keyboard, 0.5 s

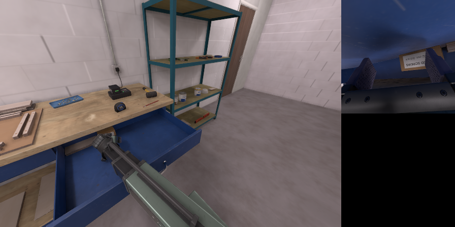R -395 559 560, -18 69 70, -98 -3 -22, 94. Base. Camera 1336, 0 52 85, 100 0 0

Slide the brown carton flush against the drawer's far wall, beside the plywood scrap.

> d4 r3 s9 i2 q16 l1
